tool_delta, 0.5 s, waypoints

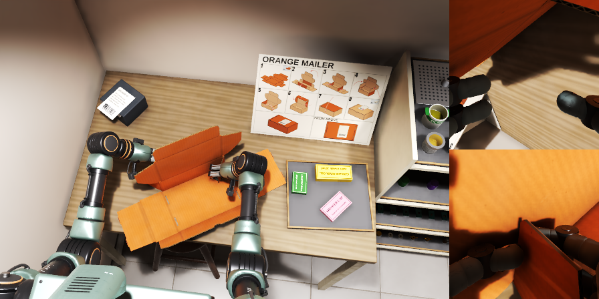R -22 1388 545, -42 89 19, -89 -44 9, 1, tips 0 -9 125, 12 10 133, -12 8 132. L -198 1288 563, 63 77 13, -76 58 30, 53, tips 0 35 134, 12 -34 135, -12 -34 135. Base. Camera 1398, 0 91 42, 100 0 0

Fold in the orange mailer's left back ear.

R504496511498501501499t500501502i500492496m500494497 L513533473504507438487t500495496i500509496m500508495 B500500500
